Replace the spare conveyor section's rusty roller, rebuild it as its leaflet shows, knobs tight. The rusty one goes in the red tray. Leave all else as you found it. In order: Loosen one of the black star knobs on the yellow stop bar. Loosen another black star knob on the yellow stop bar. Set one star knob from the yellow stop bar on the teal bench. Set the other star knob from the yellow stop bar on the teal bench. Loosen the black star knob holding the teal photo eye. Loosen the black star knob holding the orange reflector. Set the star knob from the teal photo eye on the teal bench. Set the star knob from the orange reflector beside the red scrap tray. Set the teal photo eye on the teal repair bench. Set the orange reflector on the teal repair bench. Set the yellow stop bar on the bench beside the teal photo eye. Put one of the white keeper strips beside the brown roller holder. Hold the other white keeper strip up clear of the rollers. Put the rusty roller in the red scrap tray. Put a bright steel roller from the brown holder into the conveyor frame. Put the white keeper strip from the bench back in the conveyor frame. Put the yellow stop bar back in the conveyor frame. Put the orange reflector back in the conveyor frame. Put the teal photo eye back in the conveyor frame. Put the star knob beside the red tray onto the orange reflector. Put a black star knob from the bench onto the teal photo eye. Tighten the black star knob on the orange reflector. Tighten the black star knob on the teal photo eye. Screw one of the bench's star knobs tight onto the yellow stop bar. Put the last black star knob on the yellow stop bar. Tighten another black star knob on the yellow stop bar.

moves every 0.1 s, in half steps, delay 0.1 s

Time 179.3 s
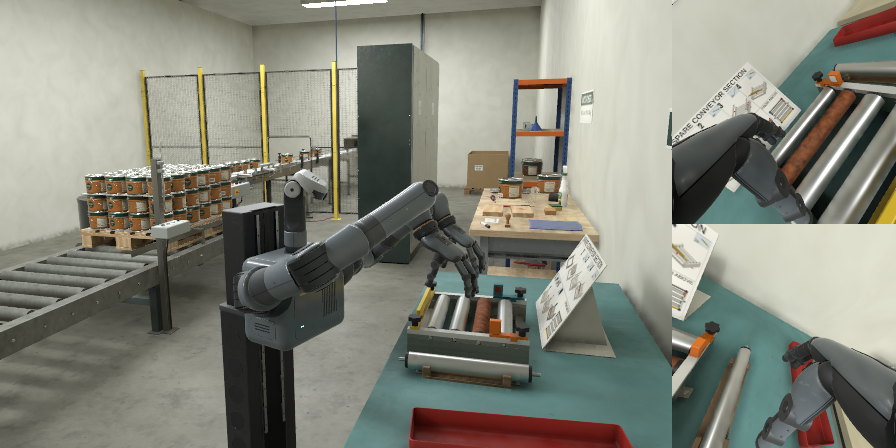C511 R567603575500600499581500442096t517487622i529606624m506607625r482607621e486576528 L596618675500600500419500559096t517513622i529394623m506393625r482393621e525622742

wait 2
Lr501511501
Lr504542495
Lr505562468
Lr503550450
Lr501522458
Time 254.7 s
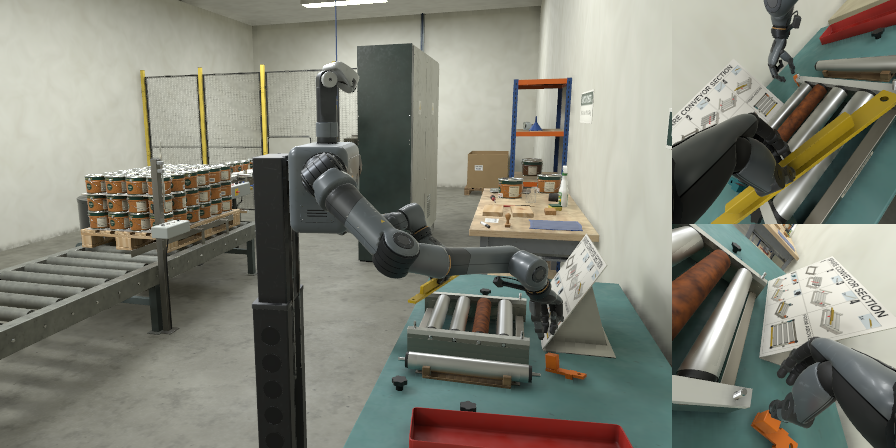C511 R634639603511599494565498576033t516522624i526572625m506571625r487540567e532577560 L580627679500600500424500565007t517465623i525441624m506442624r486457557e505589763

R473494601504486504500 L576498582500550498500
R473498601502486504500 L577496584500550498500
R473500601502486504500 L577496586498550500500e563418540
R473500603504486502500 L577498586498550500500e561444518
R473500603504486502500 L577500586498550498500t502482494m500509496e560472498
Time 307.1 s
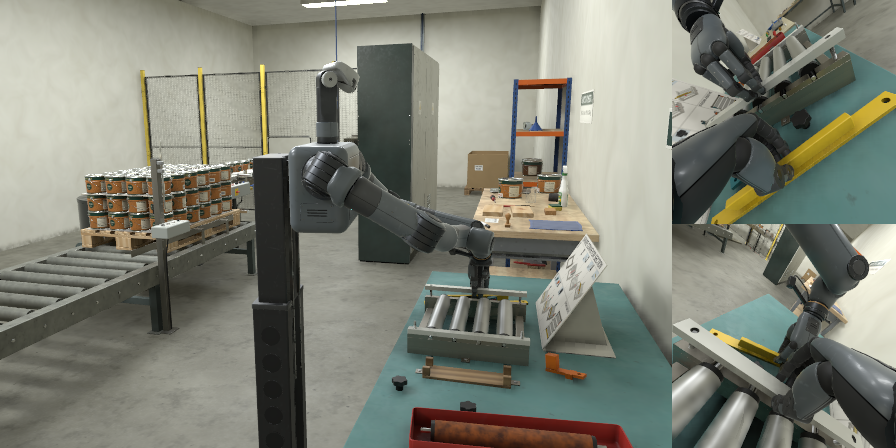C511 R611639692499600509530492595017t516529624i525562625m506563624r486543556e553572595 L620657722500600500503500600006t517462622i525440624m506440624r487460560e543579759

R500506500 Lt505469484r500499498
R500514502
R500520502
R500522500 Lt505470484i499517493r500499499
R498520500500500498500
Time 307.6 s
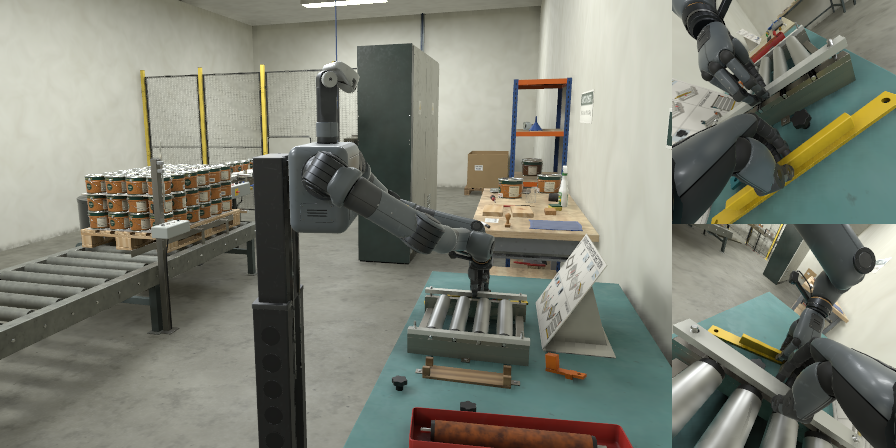C511 R611643692499600509530492595017t516529624i525562625m506563624r486543556e553573597 L620657722500600500503500600006t517462622i525440624m506440624r487458557e543579759

R498514500
R500508498t502510497i499493498m500497499
R500504498t501503500i500498500m500499500
Rt500499500i500501500m500501500
Rt500499500i500501500m500501500 Lt505471485m500517491r500499500
Rt500498500i500502500m500502500
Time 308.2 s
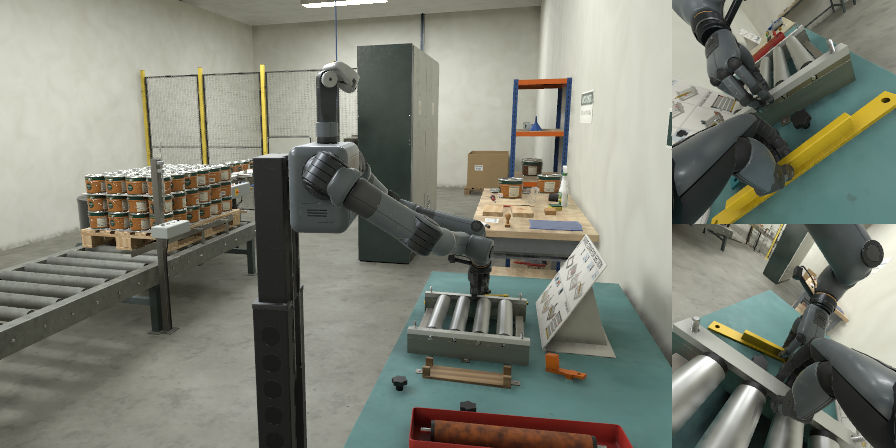C511 R611646692500600509530492595020t516527624i525564626m506565625r486543556e552574598 L620657722500600500503500600006t517462622i525440624m506440624r486458557e543579759

Rt500498500i500502500m500503500
Rt500494500i501508500m500506500r500499502
Rt500496500i501507499r500499505
Rr500500506
Ri500501499r500499505
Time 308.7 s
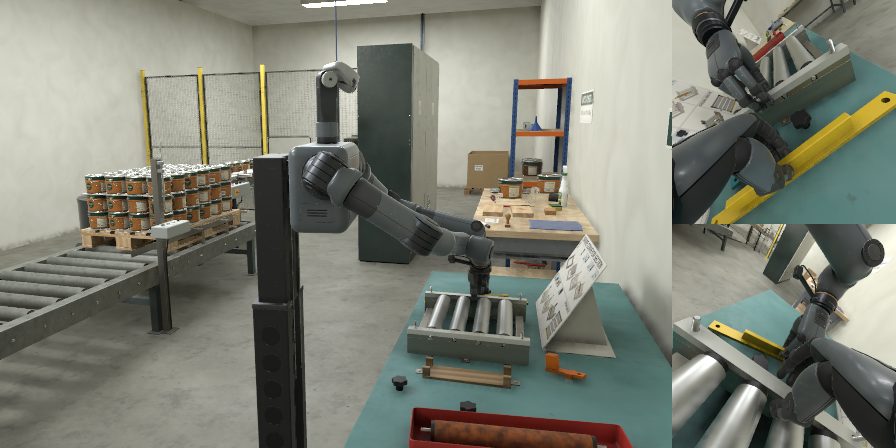C511 R611646692500600509530492595032t516523624i526571625m506570625r487542560e552574598 L620657722500600500503500600006t517462622i525440624m506440624r486457557e543579759

Rr500499505
Rr500499504
hold
Rt501500500
Rr500500501
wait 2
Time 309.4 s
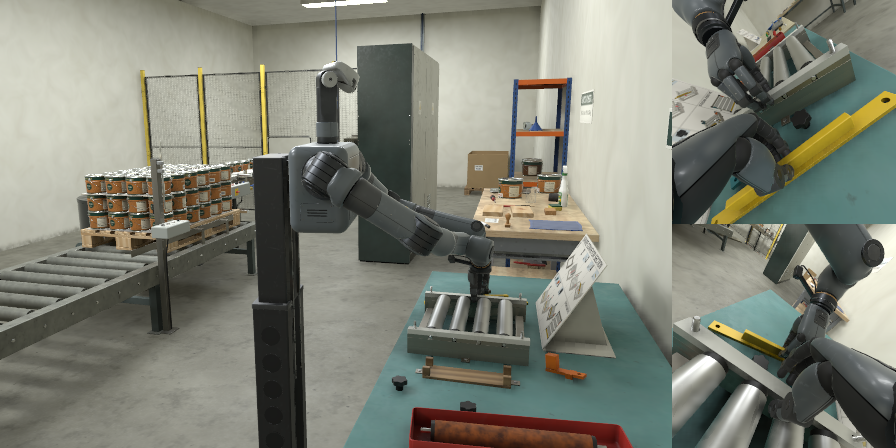C511 R611646692500600509530492595032t517522624i526571624m506571625r487541567e552574598 L620657722500600500503500600006t517462622i525440624m506440624r486457557e543579759

R500482496
R504464488498502500500m500501500 L500498500
R511462462498506500500 L500486500
R518472431498510498500 L500470500
R521486407498514498500e492488426 L498440498500498500500
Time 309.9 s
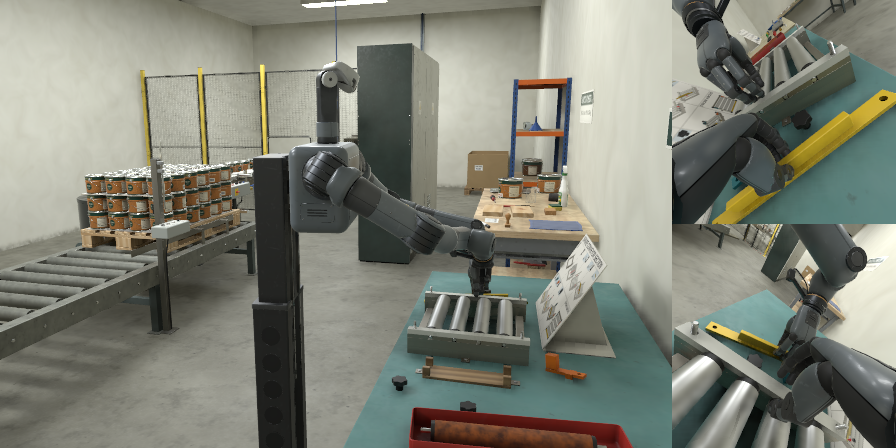C511 R613639684501600507534493594033t517522624i526571624m506572625r487541567e552572589 L620655722500600500503500600006t517462622i525440624m506440624r486457557e543578761

R525494397498516498500 L496414494
R527498391496514498500 L490398488500494500500
R525500393496514498500 L481398479500486500500e473456543
R527500393496516498500 L467416465500476502500
R527500393496516498500 L452440449500468502500
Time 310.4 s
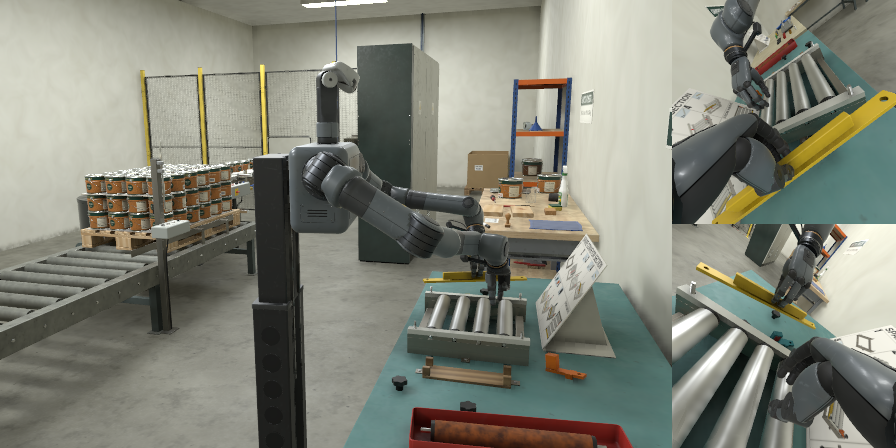C511 R620638655504600504547495588033t517522624i526571624m506572625r487541567e547569571 L616631718500600500492500600006t517462622i525440624m506440624r486457557e536568771

R527500393496514498500 L438466434498460500500
R527500393496514498500 L432484422498454500500
R527500393496516498500 L425496416498452500500
R527500393496516498500 L423498414498452500500
R529500393496516498500e483480466 L423498414498450500500e446552488
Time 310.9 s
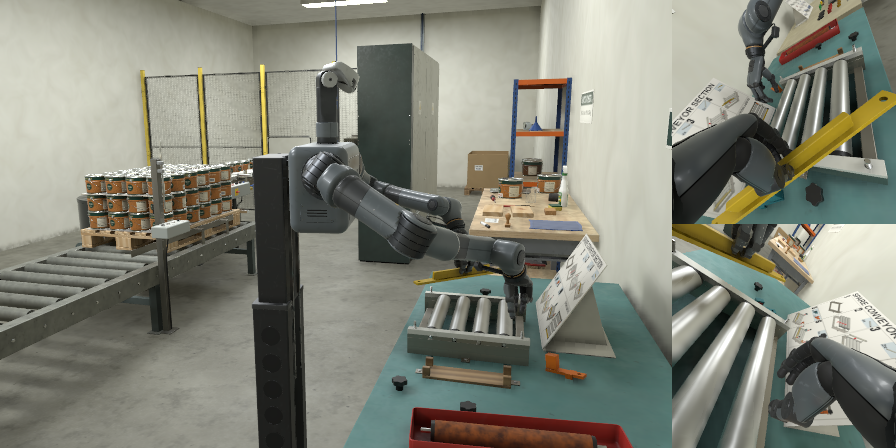C511 R627639629506600500558497582033t517522624i526571624m506572625r487541567e542567561 L600627700500600500457500590006t517462622i525440624m506440624r486457557e524565777

R527502393496516498500e485480470 L425498414500450500500e443582466
R529500393496514498500e487484476 L425498416500450500500e442598448
R527506395496514498500e489490482 L425498416500450500500e446600432
R527518399496514498500 L425500416500450500500e449596417
R523530409496514498500 L427500416500450500500e455586407
